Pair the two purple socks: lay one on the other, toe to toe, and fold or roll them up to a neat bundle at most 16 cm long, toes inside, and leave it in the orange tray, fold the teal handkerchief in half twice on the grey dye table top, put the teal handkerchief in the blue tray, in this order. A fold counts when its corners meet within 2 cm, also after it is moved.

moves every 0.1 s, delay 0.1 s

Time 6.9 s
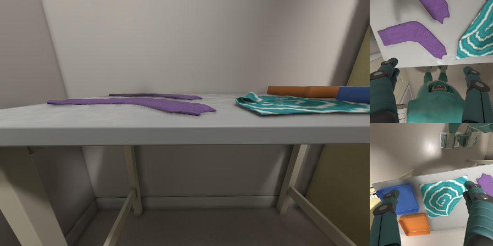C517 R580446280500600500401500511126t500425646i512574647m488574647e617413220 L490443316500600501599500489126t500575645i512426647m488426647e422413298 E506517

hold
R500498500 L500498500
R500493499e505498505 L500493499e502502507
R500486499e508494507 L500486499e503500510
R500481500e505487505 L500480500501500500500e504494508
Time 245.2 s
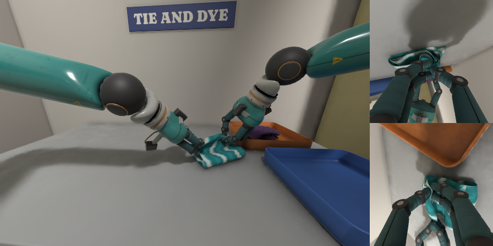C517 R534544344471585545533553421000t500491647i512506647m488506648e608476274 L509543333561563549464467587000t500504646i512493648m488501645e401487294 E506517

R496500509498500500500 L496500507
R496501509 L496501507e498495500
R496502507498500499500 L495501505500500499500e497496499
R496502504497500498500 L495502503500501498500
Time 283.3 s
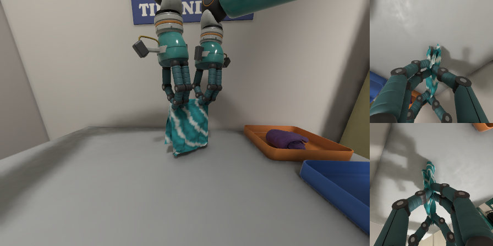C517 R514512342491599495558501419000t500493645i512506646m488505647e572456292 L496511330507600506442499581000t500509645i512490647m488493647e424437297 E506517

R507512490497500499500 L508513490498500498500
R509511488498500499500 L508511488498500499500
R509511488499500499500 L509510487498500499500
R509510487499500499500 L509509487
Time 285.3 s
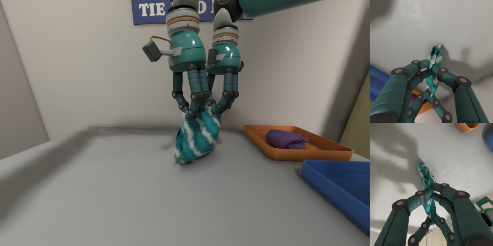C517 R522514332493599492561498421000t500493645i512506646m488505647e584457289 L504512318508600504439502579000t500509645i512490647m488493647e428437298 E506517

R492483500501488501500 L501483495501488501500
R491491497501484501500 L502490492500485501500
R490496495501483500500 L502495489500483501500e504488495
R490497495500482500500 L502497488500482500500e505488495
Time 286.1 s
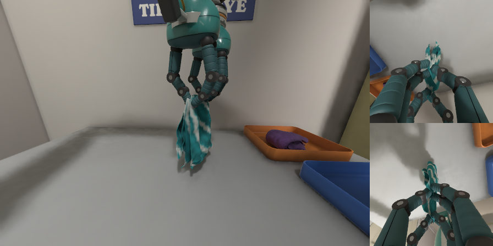C517 R514507329496600491591500458000t500493645i512506646m488505647e577454291 L505505311503600508409500542000t500508645i512490647m488493647e432428294 E506517

R490498495500482500500 L502497489500482500500
R491498495500484500500 L502498489500483500500
R493498497500488500500 L502498492500488500500e508488493
R496498498500492500500 L502499495500492500500e508486492
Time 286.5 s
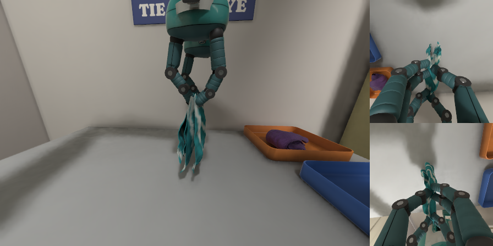C517 R510506327498600490598500482000t500493645i512506646m488505647e574454291 L506504306501600509402500518000t500508645i512490647m488493647e434424292 E506517

R499499499 L501499497e504492495
hold
R500502500500500500500
hold
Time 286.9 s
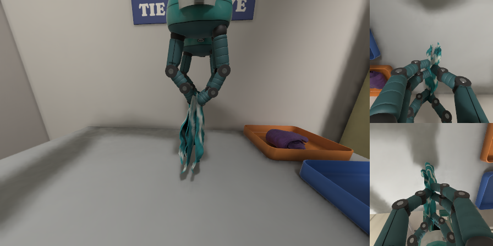C517 R509505327498599490599500487000t500493645i512506646m488505647e573454292 L506504305501600509401500513000t500508645i512490647m488493647e436420290 E506517

hold
hold
hold
hold
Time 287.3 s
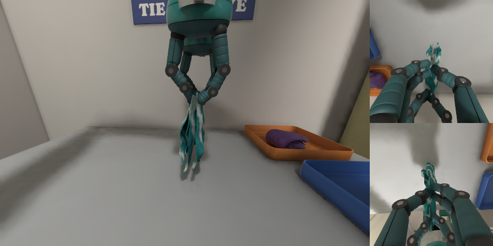C517 R509505327498600490599500487000t500493645i512506646m488505647e573454292 L507503305501600509401500513000t500508645i512490647m488493647e436420290 E506517

hold
hold
hold
R499503500 L499503500
R498506499 L498506499e502497498
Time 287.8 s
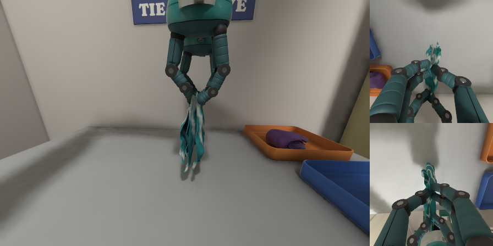C517 R509505327498600490599500487000t500493645i512506646m488505647e573454292 L507503305501600509401500513000t500508645i512490647m488493647e436420290 E506517

R497511498 L497511499e505493496
R498514498501499500500 L499514498e509492495
R502515497501499501500 L502515498500499501500e516492495
R506515497500500502500 L506514497501499502500e522493495
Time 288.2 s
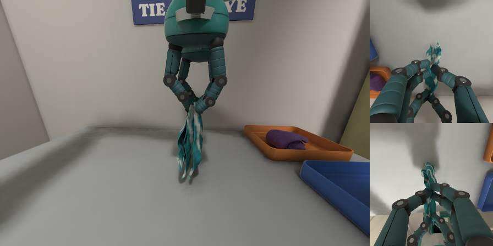C517 R508509326498600491599500488000t500493645i512506646m488505647e573456292 L506508304501600509401500513000t500508645i512490647m488493647e438418289 E506517

R511511498501500503500 L512511497501500502500e527493494
R514511497500500503500e519504496 L514511497500500503500e529496496
R516508496500500503500 L515509497500500503500e528499496
R516508496500500503500 L516508497501500503500e527500496
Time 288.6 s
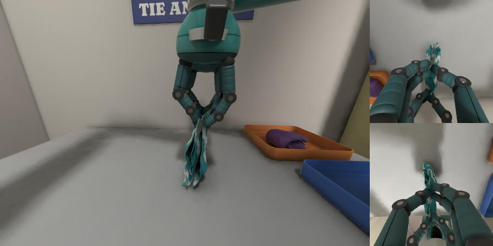C517 R513515325495599491599504488000t500493645i512506646m488505647e579459291 L510513303497599510401496512000t500508645i512490647m488493647e449415287 E506517

R516509496500500502500 L516508496e526502496
R516506497501500502500 L517506497501500502500e524501495
R516508497500500502500 L516507496500500502500e522504497
R515507497500500502500 L515507497500500502500e520504497
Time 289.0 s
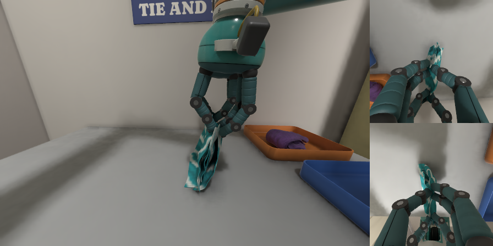C517 R519518323491599492599508488000t500493645i512506646m488505647e588461288 L517517302493599511401492512000t500508645i512490647m488493647e460416285 E506517

R510506498 L510506498
R504503500 L504504500
R496502502500500499500 L496502502500500499500
R491501504500500498500 L491501503500500498500
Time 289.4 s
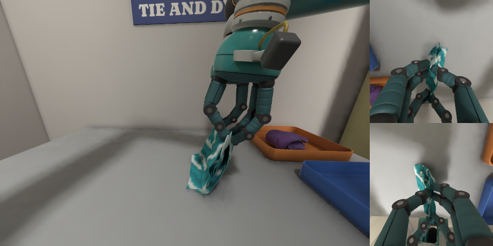C517 R524521323489599492599510488000t500493645i512506646m488505647e593462286 L521520301491599511401490512000t500508645i512490647m488493647e466418285 E506517

R489500504 L489500504500500498500
R490500504500500498500 L489500505500500498500
R490500505 L490500504
R490499505500500499500 L491500504499500499500
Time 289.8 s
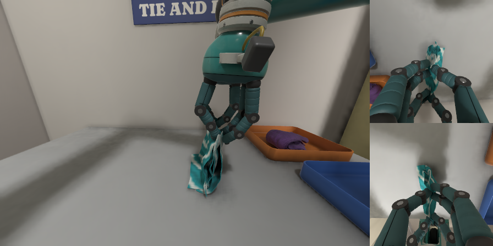C517 R520521324492599492599507488000t500493645i512506646m488505647e588462288 L517520303494599511401493512000t500508645i512490647m488493647e462417285 E506517

R493500503500500499500 L493500503
R496500502500500499500 L495500502500500499500
R498500501
hold
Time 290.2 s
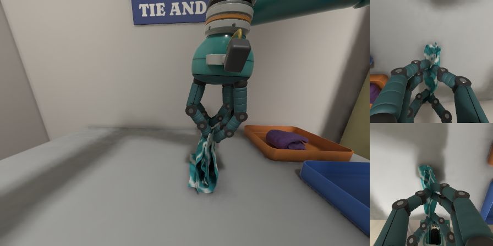C517 R517521326494599492599505488000t500493645i512506646m488505647e584462290 L514520304496599510401494512000t500508645i512490647m488493647e458417286 E506517

hold
hold
hold
hold
hold
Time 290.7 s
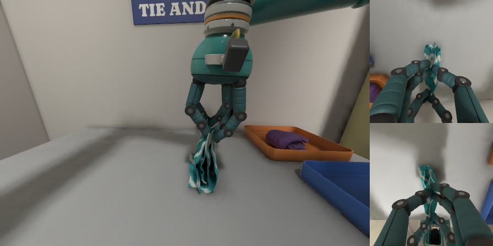C517 R516521326494599492599505488000t500493645i512506646m488505647e583462290 L514520304496599510401495512000t500508645i512490647m488493647e458416286 E506517

hold
hold
R504500499500500501500 L503500499500500501500
R508501498500500502500 L508501498500500503500
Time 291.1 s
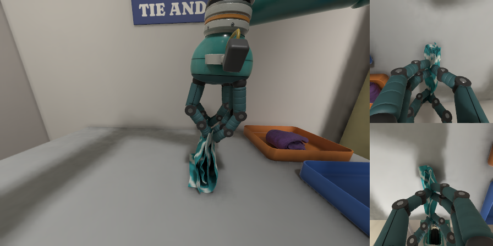C517 R517521326494599492599505488000t500493645i512506646m488505647e583462290 L514520304496599510401495512000t500508645i512490647m488493647e458416286 E506517

R515503496500500505500 L515502497501500505500
R521504495501500507500 L520503496501500506500
R524504494501500507500 L524504495501500507500
R524504494500500508500 L524505494501500508500
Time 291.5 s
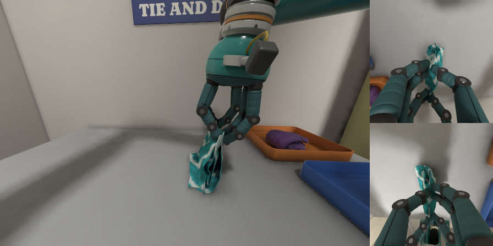C517 R523522324487599492599512488000t500493645i512506646m488505647e592464287 L520521303489599511401488512000t500508645i512490647m488493647e466418285 E506517

R523507495500500509500 L523506494501501508500
R523510495501500509500 L523509494501501509500
R522512495501500509500 L522512495502500510500
R522513495501500510500 L521514495502500510500
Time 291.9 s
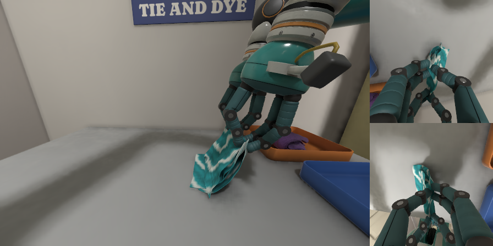C517 R532525322475596493596525488000t500493645i512506646m488505647e606468279 L529524300477596512404475513000t500508645i512490647m488493647e482425282 E506517

R520514495501500510500 L520514496501500509500
R519515496501500509500 L518514496501500508500
R517515496501500508500 L517515496501500508500
R516514496501500507500 L516514496502500507500
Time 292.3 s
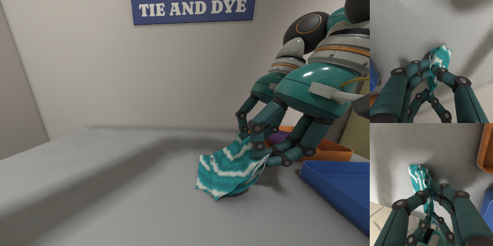C517 R541531320461592495592538488000t500493645i512506646m488505647e616473270 L538530298463592514408462512000t500508645i512490647m488493647e496437277 E506517

R515513497501500506500 L515513497502500506500
R514512497501500506500 L513512497501500506500
R510510498501500504500 L510510498500500505500
R506506498501500503500 L507506498
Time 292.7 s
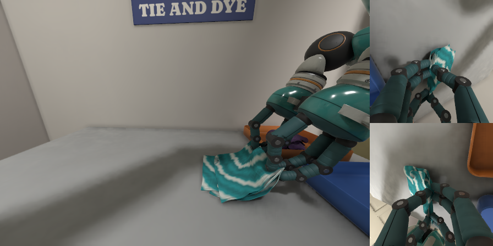C517 R547537319452588496587548489000t500493645i512506646m488505647e622477263 L544535297454588515413452511000t500508645i512490647m488493647e506451272 E506517

R503503499 L503503499501501501500
R501501500
hold
hold
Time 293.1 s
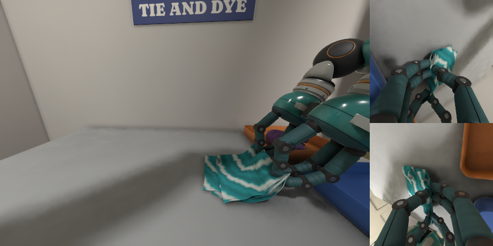C517 R549539318449586497586550489000t500493645i512506646m488505647e624478261 L546537296452586516414450512000t500508645i512490647m488494647e508455270 E506517

R498498500499500499500 L497498501500499499500
R495495501499500497500 L495495502499499497500
R490491503500500495500 L491491503499500495500
R487488503499500494500 L487488503499500494500
